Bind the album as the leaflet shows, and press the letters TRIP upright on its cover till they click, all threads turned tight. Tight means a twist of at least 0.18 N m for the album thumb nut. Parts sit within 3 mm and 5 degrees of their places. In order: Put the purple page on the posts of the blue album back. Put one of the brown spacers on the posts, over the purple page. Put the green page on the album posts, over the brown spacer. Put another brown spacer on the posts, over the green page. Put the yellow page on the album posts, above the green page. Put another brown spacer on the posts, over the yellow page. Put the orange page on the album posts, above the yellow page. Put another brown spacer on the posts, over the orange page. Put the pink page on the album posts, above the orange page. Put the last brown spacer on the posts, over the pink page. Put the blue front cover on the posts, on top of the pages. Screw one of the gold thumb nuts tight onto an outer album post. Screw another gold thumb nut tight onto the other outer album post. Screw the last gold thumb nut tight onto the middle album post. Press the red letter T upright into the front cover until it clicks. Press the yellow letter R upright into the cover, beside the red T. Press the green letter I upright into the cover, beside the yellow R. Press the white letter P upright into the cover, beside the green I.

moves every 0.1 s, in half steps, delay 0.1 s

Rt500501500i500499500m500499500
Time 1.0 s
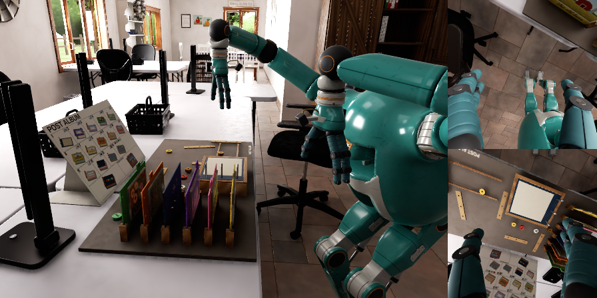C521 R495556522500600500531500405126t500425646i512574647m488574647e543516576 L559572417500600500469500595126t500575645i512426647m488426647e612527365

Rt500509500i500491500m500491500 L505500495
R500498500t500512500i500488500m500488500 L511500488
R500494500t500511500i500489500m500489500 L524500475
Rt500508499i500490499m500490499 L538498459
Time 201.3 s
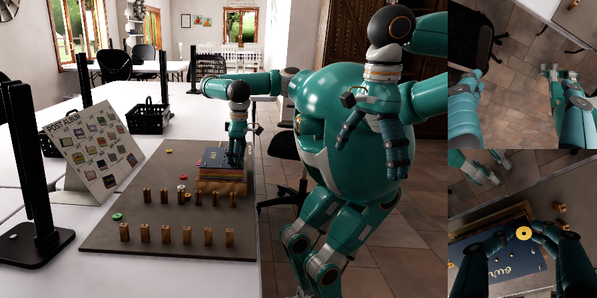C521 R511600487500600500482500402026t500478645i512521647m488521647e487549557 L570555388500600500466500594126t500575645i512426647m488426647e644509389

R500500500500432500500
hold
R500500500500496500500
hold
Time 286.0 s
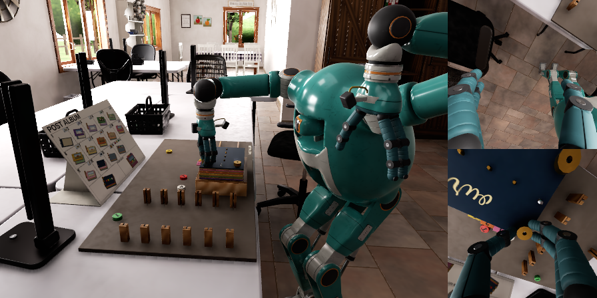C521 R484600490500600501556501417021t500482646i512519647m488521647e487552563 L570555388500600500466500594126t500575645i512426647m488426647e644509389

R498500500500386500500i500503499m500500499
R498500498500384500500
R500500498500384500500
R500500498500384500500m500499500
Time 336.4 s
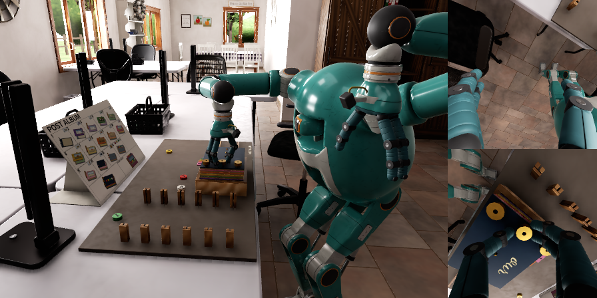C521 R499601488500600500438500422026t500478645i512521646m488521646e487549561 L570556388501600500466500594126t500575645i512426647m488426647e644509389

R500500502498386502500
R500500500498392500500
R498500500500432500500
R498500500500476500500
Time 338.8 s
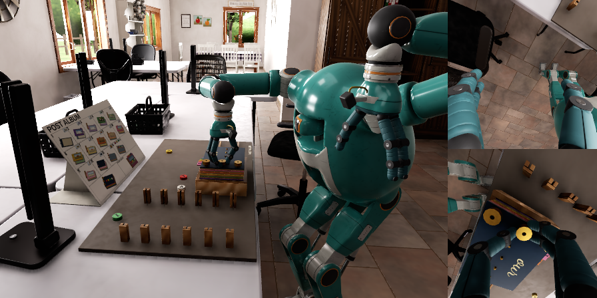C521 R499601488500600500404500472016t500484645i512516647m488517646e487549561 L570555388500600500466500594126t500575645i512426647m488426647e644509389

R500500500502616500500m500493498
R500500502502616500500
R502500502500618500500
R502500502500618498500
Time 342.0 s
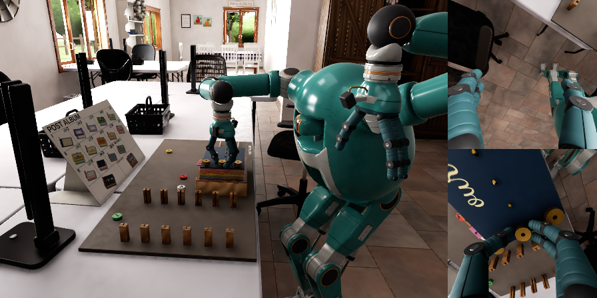C521 R498601488500600500593500464024t500479645i512518646m488520646e487551561 L570555388500600500466500594126t500575645i512426647m488426647e644509389

R500500498500386500500t500499500
R500500498500384500500
R500500498498384500500
R500500500498384502500i500501500
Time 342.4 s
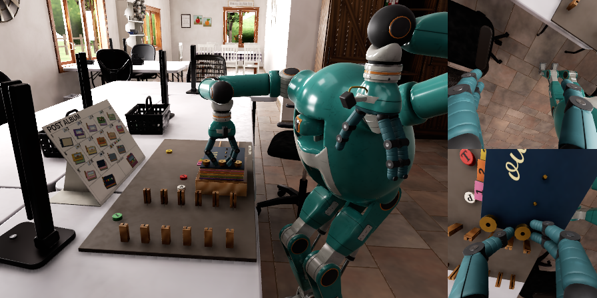C521 R498601488500600500588500547026t500478645i512521646m488521646e487551561 L570555388500600500466500594126t500575645i512426647m488426647e644509389

R502500500498384502500
R502500498500384502500
R502500498500384500500e498490498
R500500500500384500500
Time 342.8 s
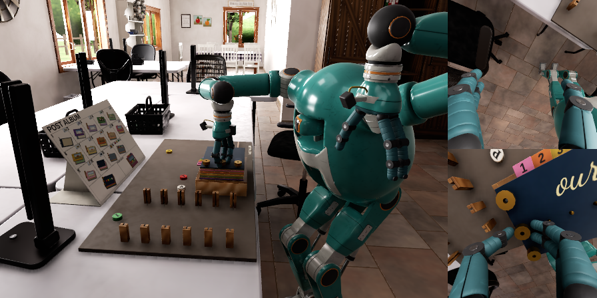C521 R499601488500600500522500597026t500478645i512521646m488521646e487550560 L570555388500600500466500594126t500575645i512426647m488426647e644509389

R500500500498384500500
R502498500498384502500
R502500500498384502500
R502500502500384500500
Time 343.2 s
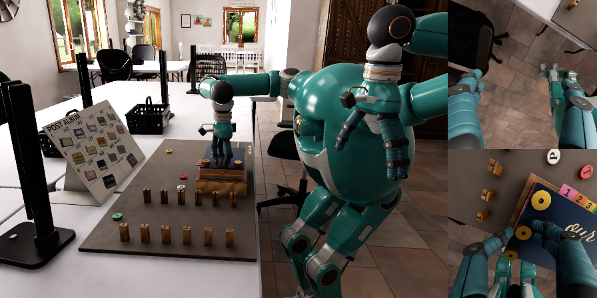C521 R499601488500600500441500581026t500478645i512522646m488521646e487550561 L570555388500600500466500594126t500575645i512426647m488426647e644510389

R502500502500384500500
R500500500498384500500
R500500500498384500500
R500500502500384502500
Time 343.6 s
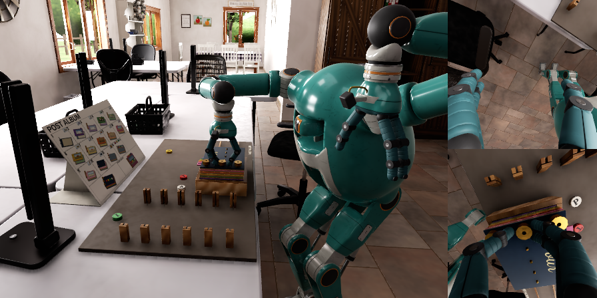C521 R499601488500600500400501507026t500478645i512522646m488521646e487550561 L570555388500600500466500594126t500575645i512426647m488426647e644510389

R500500502500384502500e500492502
R500500502498384500500
R500500502498386500500
R500500502500384500500
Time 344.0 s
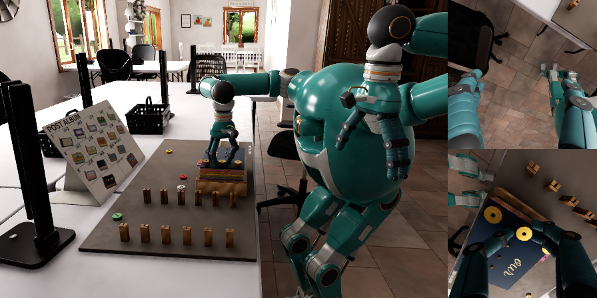C521 R499601488500600500429500429026t500478645i512522646m488521646e487549562 L570555388500600500466500594126t500575645i512426647m488426647e644509389

R498500502500384500500
R498500500500392500500
R498500500500432500500
hold
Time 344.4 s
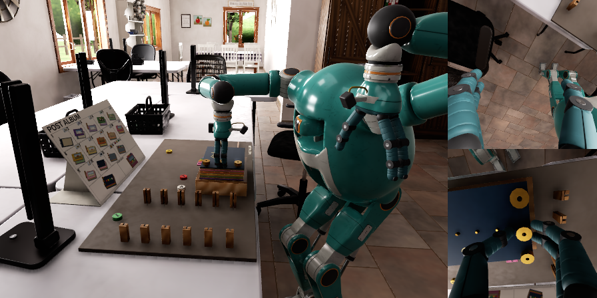C521 R499601488500600500501500400026t500478645i512522646m488521646e487550561 L570555388500600500466500594126t500575645i512426647m488426647e644510389

hold
hold
Rt500504500i500496500m500496500
hold
hold
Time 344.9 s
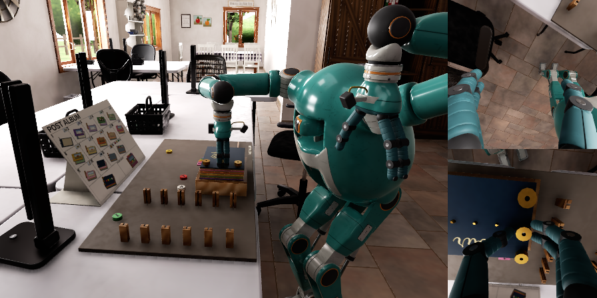C521 R499601488500600500505500400024t500479645i512520646m488520646e487549561 L570555388500600500466500594126t500575645i512426647m488426647e644510389

Rt500504500i500496500m500501500
Rt500504500i500496500
Rt500499500i500496500
Rt500505498i500496499m500496499
Rt500518492i500487495m500485495
Rt500529485i500479490m500477491
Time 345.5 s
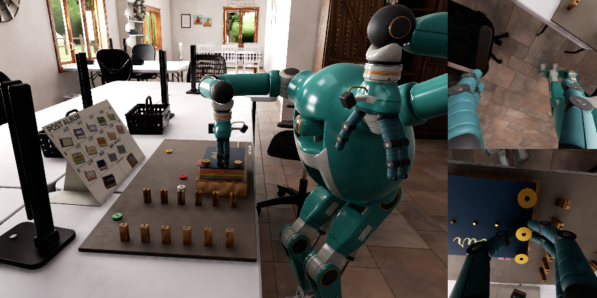C521 R499601488500600500505500400018t500482645i512516647m488519646e487549561 L570555388500600500466500594126t500575645i512426647m488426647e644510389

Ri500479490
R500500500500514500500m500478491
R500500500500540500500t500521490i500483493m500482493
R500500500500568500500
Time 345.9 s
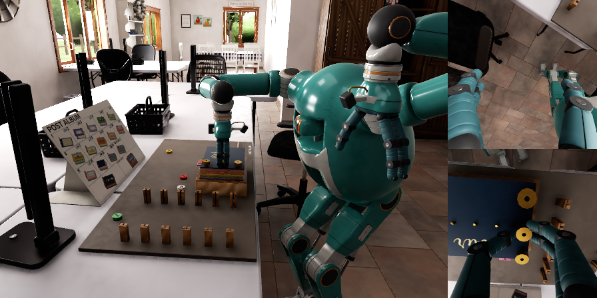C521 R499601489500600500497500400014t500485644i512515646m488518646e487550561 L570555388500600500466500594126t500575645i512426647m488426647e644509389

R500500500500590500500
R500500500500604500500e500494500
R500500500502608500500t500523488i500482492m500480492
R500500500502608498500t500526486i500480491m500478491
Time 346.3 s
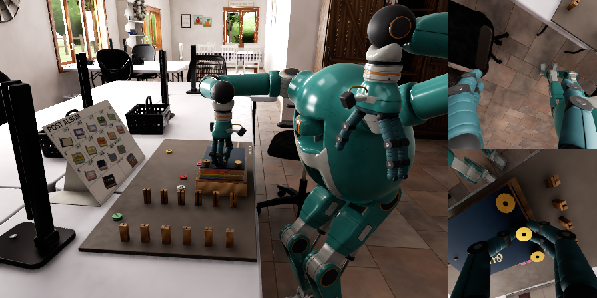C521 R499601488500600499435500424014t500485644i512515646m488518646e487549561 L570555388500600500466500594126t500575645i512426647m488426647e644509389

R500500500502608498500t500529484i500477489m500475489
R500500502500608500500t500530483i500476489m500474489
R500500502500608500500
R500500502502608498500
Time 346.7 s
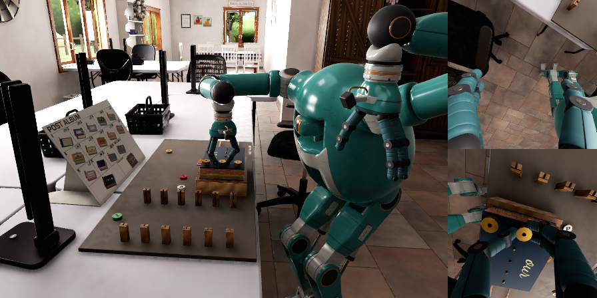C521 R499601488500600499400500494014t500485644i512514646m488517646e487550561 L570556388500600500466500594126t500575645i512426647m488426647e644510389

R500500502502608498500
R502500502502608498500
R501500504502608498500
R501500504502608498500
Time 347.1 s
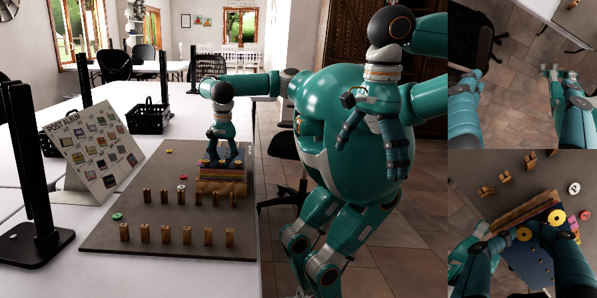C521 R499601487500600500426500568014t500485644i512514646m488517646e487550561 L570556388501600500466500594126t500575645i512426647m488426647e644510389

R501500504500608498500
R503500505500608500500
R503500503502608498500e500496502
R503500503502594498500
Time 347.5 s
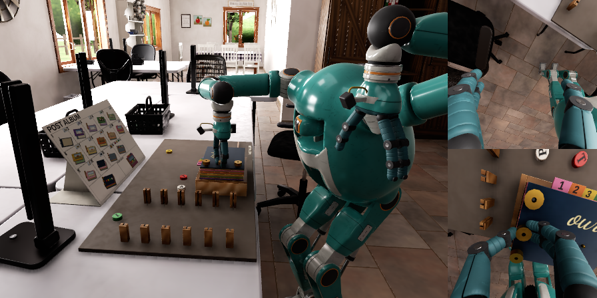C521 R498601487499600499497501600014t500484644i512514646m488517646e487551561 L570556388501600500466500594126t500575645i512426647m488426647e644509389

R503500503500570498500
R505500503500554498500
R505500503500548498500
R506500501500546500500
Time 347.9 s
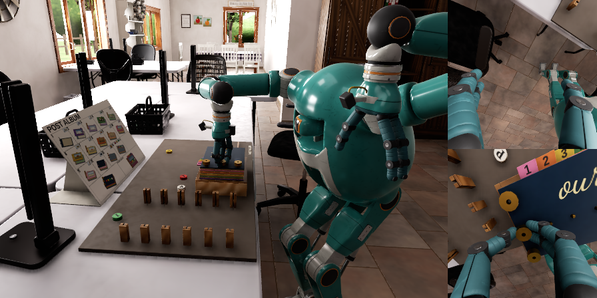C521 R498601488500600500547500588014t500484644i512514645m488517646e487551561 L570556388501600500466500594126t500575645i512426647m488426647e644509389

R506500501500544500500
R504500501500544498500
R504500501500546498500
R504500501500546498500
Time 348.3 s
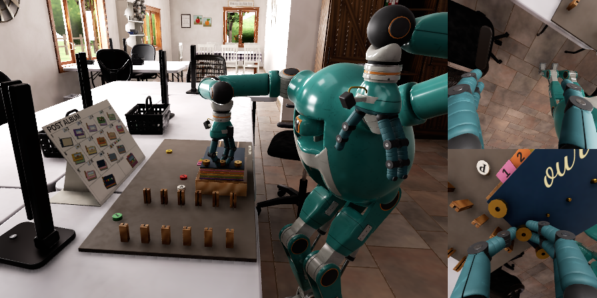C521 R498601488500600500574500568013t500485644i512514646m488517646e487551561 L570555388501600500466500594126t500575645i512426647m488426647e644509389

R504500501500546498500
R504500501500546498500
R504500501500546500500
R504500501500546500500
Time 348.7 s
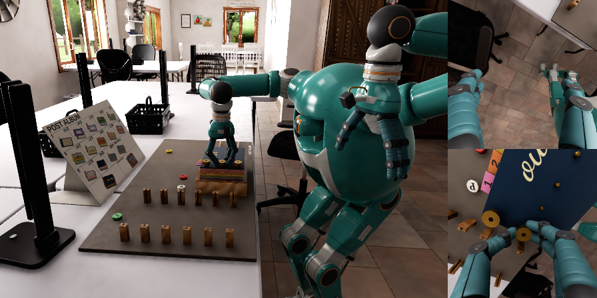C521 R498601488500600500592500538013t500485644i512514646m488517646e487551561 L570555388501600500466500594126t500575645i512426647m488426647e644509389

R504500501500546498500
R504500501500546498500
R504500499502546500500
R504500499502546500500
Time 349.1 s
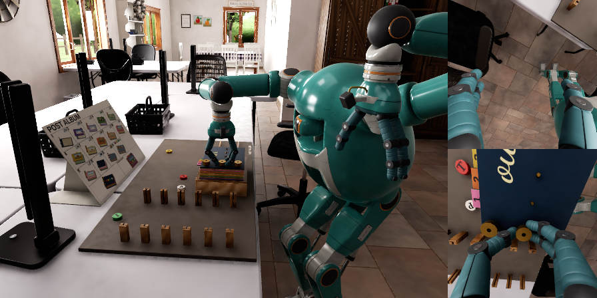C521 R498601488500600500600500504013t500485644i512514646m488517646e487552561 L570555388501600500466500594126t500575645i512426647m488426647e644509389

R504500501500544498500
R504500501500544498500
R504500501500546500500
R502500498500546500500
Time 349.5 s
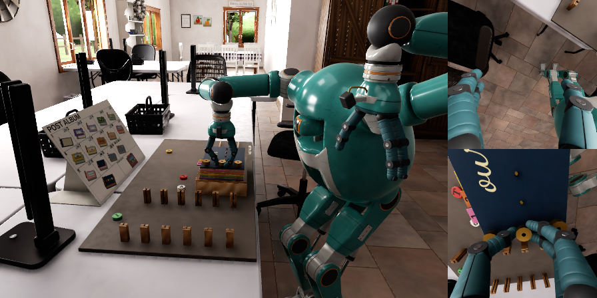C521 R498601488500600500596500471013t500485644i512514646m488517646e487552561 L570555388501600500466500594126t500575645i512426647m488426647e644509389

R502500498500546500500
R502498498500546500500t500528485i500480491m500476489
R502498500500546498500t500528484i500479490
R502500500500546498500t500530483i500478490m500474488e500494500
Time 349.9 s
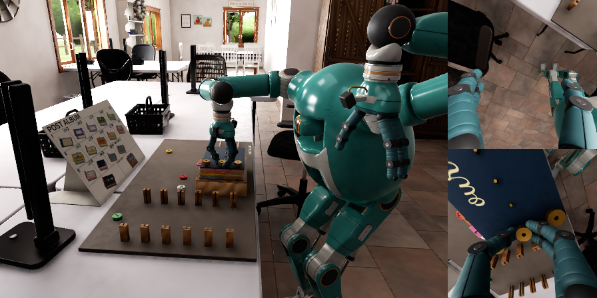C521 R498601489500600500580500440013t500485644i512513645m488517646e487552561 L570555388501600500466500594126t500575645i512426647m488426647e644509389

R502500498500546500500
R502498498500546500500
R500498498500548500500
R500498498500538500500
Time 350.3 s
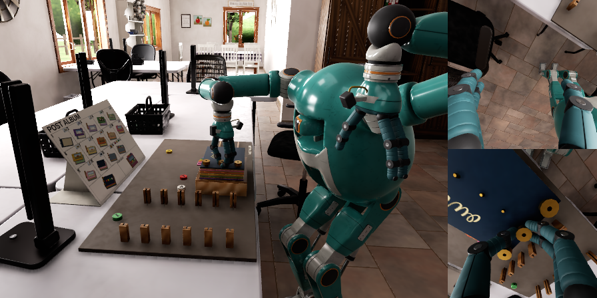C521 R498601489500600500555500417013t500485644i512512645m488517646e487552562 L570555388500600500466500594126t500575645i512426647m488426647e644509389

hold
hold
hold
Rt500516493i500489496m500486495
R500500500500494500500t500501500i500499500m500499500
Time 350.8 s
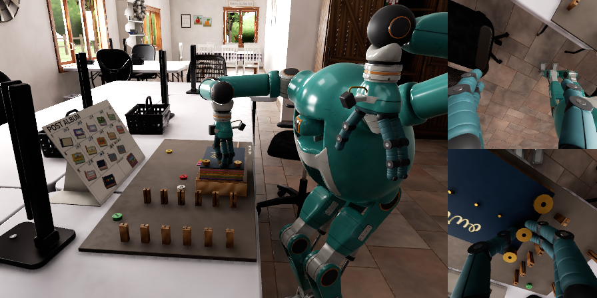C521 R498601489500600500545500411013t500485644i512512645m488517646e487552562 L570555388500600500466500594126t500575645i512426647m488426647e644509389

R500500500500468500500t500499500i500501500m500501500
R500500500500438500500t500498500i500503500m500502500
R498500500500414500500t500497499i500503499m500503499
R498500498500398500500
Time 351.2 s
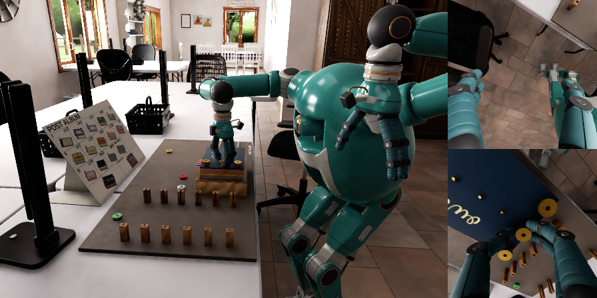C521 R499601489500600500571500429019t500482645i512515646m488519647e487552562 L570555388500600500466500594126t500575645i512426647m488426647e644509389

R498500498500392502500m500501500
R500500498500390502500i500501500
R500500498500392500500
R500500498500392500500
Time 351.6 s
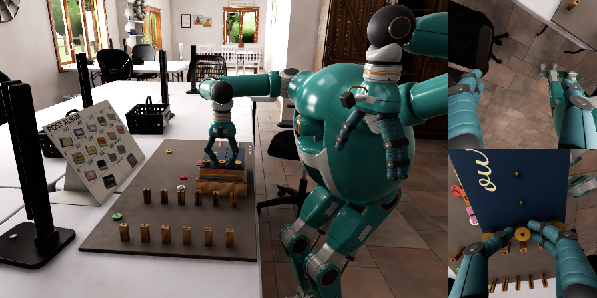C521 R498601488500600500600500502022t500479644i512517645m488521646e487551561 L570555388500600500466500594126t500575645i512426647m488426647e644509389

R502502500498390500500t500501500
R502502500498398500500
R500500500500436500500
R500500498500476500500
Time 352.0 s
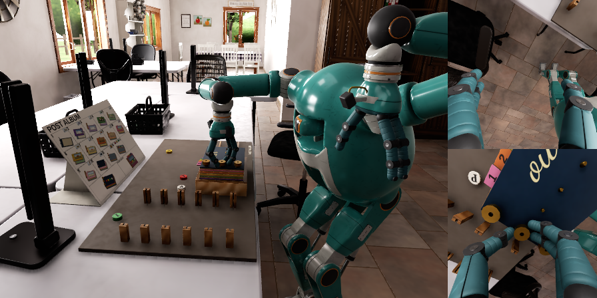C521 R498601488500600500572500569023t500479644i512517645m488520646e487551561 L570555388500600500466500594126t500575645i512426647m488426647e644509389

Rt500502500
hold
Rt500498501i500498501m500497500
Rm500496500
Ri500497501
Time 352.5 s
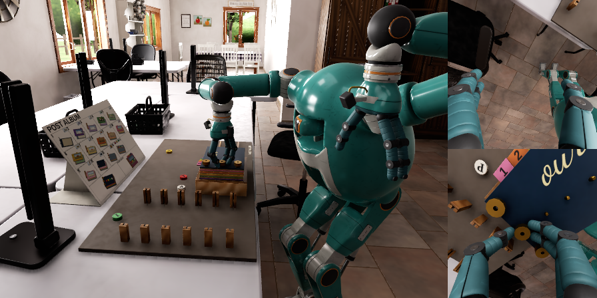C521 R498601488500600500569500572022t500478645i512516646m488519646e487551561 L570555388500600500466500594126t500575645i512426647m488426647e644509389

Ri500496500m500496500
Ri500495500m500496500
Ri500500499m500496500
Ri500501500m500496500
R498500500t500506498i500495498m500496498
Rt500518493i500485495m500487495
Rt500521492i500483494m500485494
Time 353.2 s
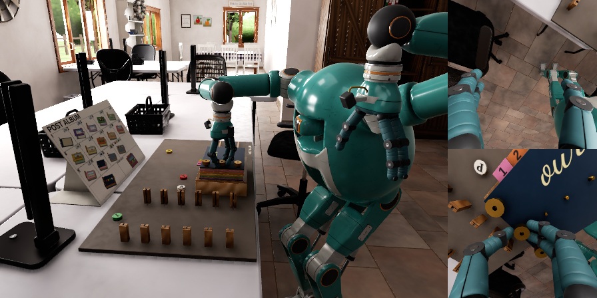C521 R498601488501600500569500572017t500479645i512514646m488514646e487552561 L570555388500600500466500594126t500575645i512426647m488426647e644509389

R500498500500502500500t500521491i500482493m500483493
R500498500500512500500t500523489i500480491m500481491
R500498500500524500500t500526487i500478490m500479490
R500498500500534500500t500529485i500476488m500477489
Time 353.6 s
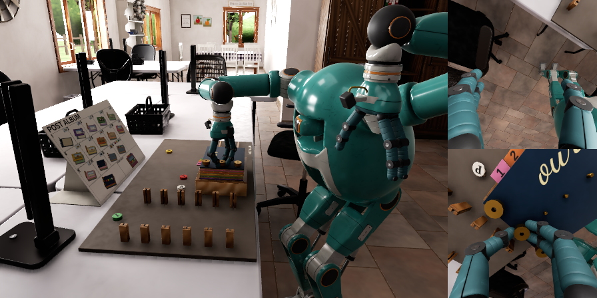C521 R498601488501600500575499566014t500481644i512512646m488512646e487552561 L570555388500600500466500594126t500575645i512426647m488426647e644509389

R498498500500540500500t500530484i500475487m500477488e500492502
R500498500500544500500
R500498500500544500500m500476488
R500498500500544500500
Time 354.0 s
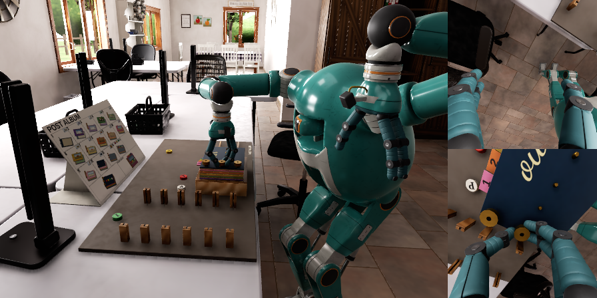C521 R498601488501600500592500540013t500482644i512510646m488513646e487551561 L570555388500600500466500594126t500575645i512426647m488426647e644509389

R500498500500544500500
R500500500500488500500
Ri500478488
hold
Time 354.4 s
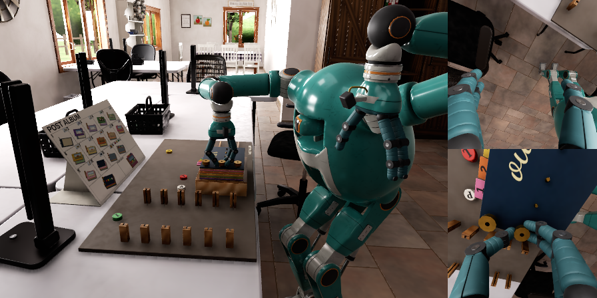C521 R498601488501600500593499537013t500482644i512510646m488513646e487551561 L570555388500600500466500594126t500575645i512426647m488426647e644509389

hold
hold
R500500500500508500500
R500500500500512500500
R500500500500508500500
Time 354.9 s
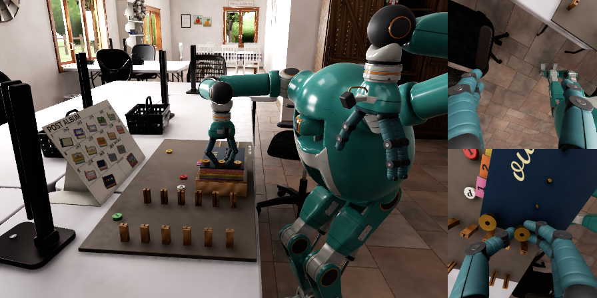C521 R498601488501600500595499533013t500482644i512510646m488513646e487551561 L570555388500600500466500594126t500575645i512426647m488426647e644509389

Rt500526487i500480490m500478489
Rt500529484i500478488m500476487
hold
R500500500500502500500
R500500500500510500500
R500500500500516500500
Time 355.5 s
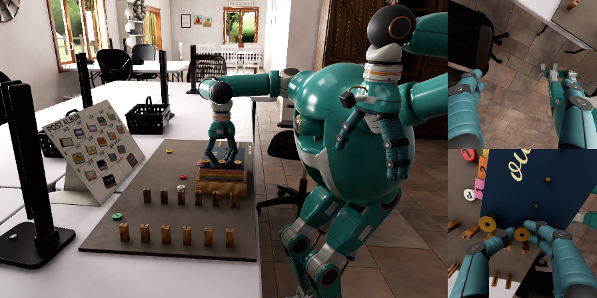C521 R498602488501600500596499529012t500482644i512510646m488513646e487551561 L570555388500600500466500594126t500575645i512426647m488426647e644509389

R502500500500524500500
R502500500500528500500
R500500500500496500500
hold
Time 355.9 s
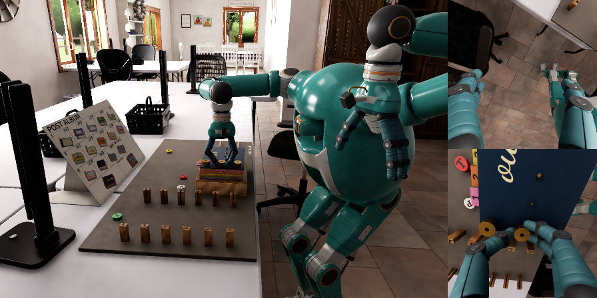C521 R498602488501600500598499521012t500482644i512510645m488513646e487551561 L570555388500600500466500594126t500575645i512426647m488426647e644509389

hold
hold
hold
R500500500500508500500
R500500500500514500500
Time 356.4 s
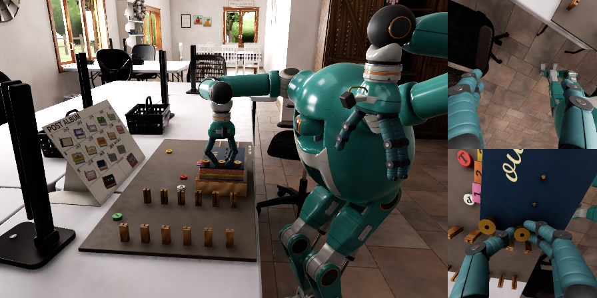C521 R498602488501600500598499522012t500482644i512510645m488513646e487551561 L570555388500600500466500594126t500575645i512426647m488426647e644509389

hold
R500500500500504500500
hold
hold
R500500500500510500500
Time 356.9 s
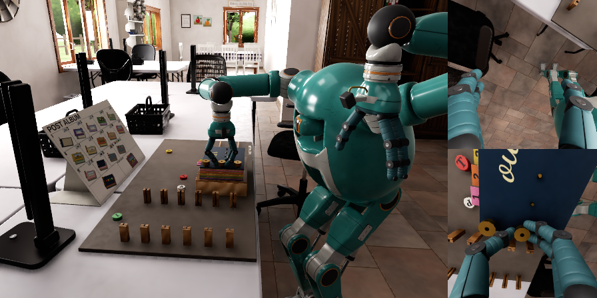C521 R498602488501600500598499518013t500482644i512510645m488513646e487551561 L570555388500600500466500594126t500575645i512426647m488426647e644509389

R500500500500516500500
R500500500500512500500
hold
hold
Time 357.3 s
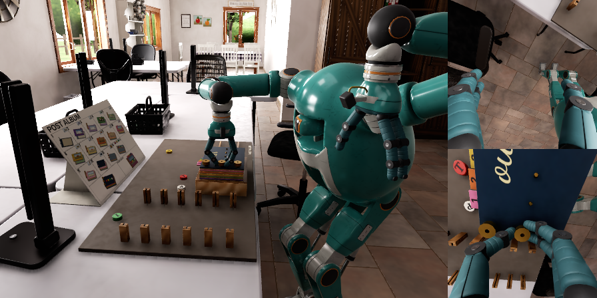C521 R498602488501600499599499512013t500482644i512510645m488514646e487552562 L570555388500600500466500594126t500575645i512426647m488426647e644509389

Rt500515494i500489495m500486495
Rt500500501i500499500m500499500
Rt500499500i500501500m500501500
Rt500498500i500503500m500502500
Rt500497499i500504500m500503500
Rt500492500i500513500m500510500
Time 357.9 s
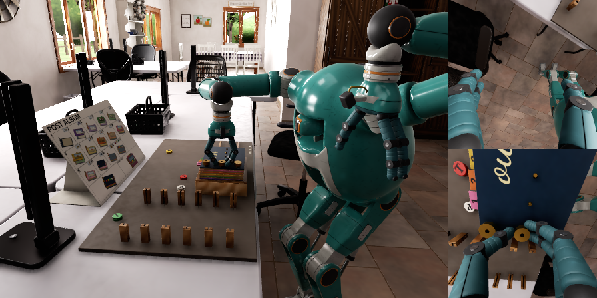C521 R498601488501600499599499511019t500478645i512513646m488517646e487552562 L570555388500600500466500594126t500575645i512426647m488426647e644509389

Rt500489500i500517500m500513500
Rt500493501i500516500m500513500
Rt500499501i500508501m500513501
Ri500501501m500513501
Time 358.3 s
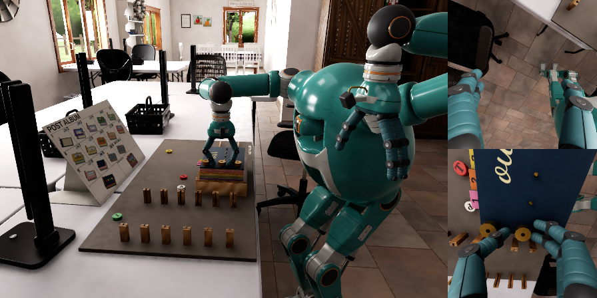C521 R498601488501600499599499510037t500471645i512529646m488523645e487551562 L570555388500600500466500594126t500575645i512426647m488426647e644509389

Rm500512501
R504502501m500512501
R504498501t500499501
R504494501t500498501m500512502
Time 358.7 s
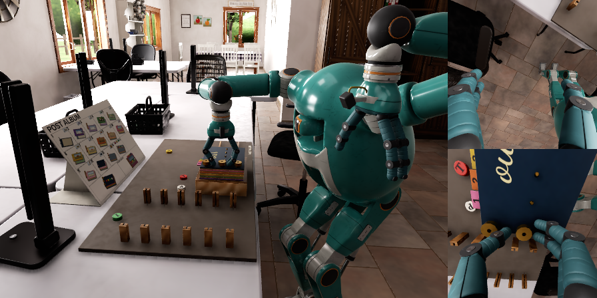C521 R498601488501600499599499510037t500473645i512527647m488526645e487551561 L570555388501600500466500594126t500575645i512426647m488426647e644509389

R502486502500502500500
R499474506500504500500t500499500
R489470512502512500500m500506501
R473472519502522500500m500497500
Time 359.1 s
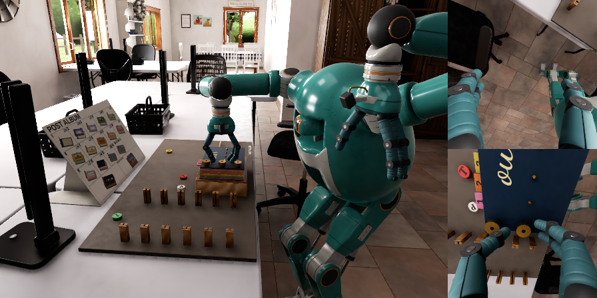C521 R497596489501600500600499506044t500471646i512527647m488536647e487549562 L570555388500600500466500594126t500575645i512426647m488426647e644509389

R457480527500536500500m500492499
R445492537500548500500m500492499
R437502545500556498500
R434506547500558498500m500497500
